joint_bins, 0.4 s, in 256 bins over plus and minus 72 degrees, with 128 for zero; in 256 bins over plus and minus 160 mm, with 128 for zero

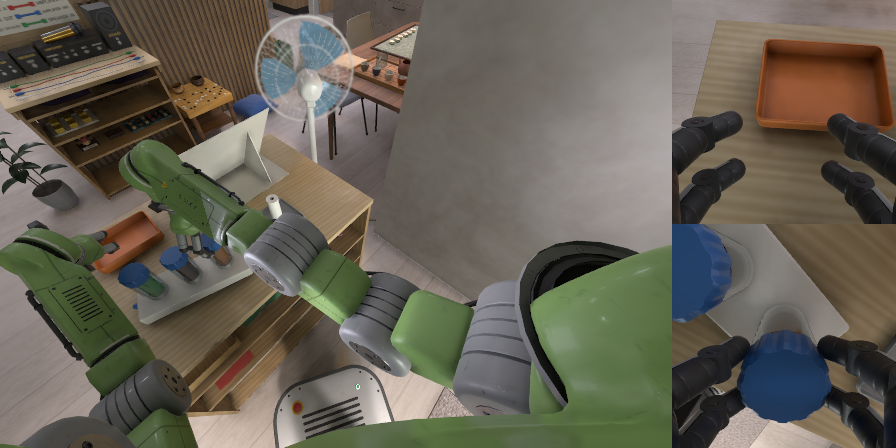R joints -41 48 40 13 135 127 -157, 533 201 153, 0 0 -100, 89 -45 0, 43, tips 20 -29 146, 18 30 146, -18 30 147, -18 -30 147. L joints 30 -16 76 54 152 87 -111, 577 494 148, 55 37 -75, 56 -83 0, 55, tips 18 36 147, 18 -36 147, -18 -35 147, -18 35 147. Torso joints 656. Base. Camera 104 -18 713, 56 -16 -81, -28 -96 0

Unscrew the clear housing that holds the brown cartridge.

128 128 126 131 127 129 139 123 127 121 129 128 136 128 128 136 128 128 120 128 128 128 128 128 128 128 128 113 128 128 128 128 128 128 128 128 128 128 128 128 128 128 128 128
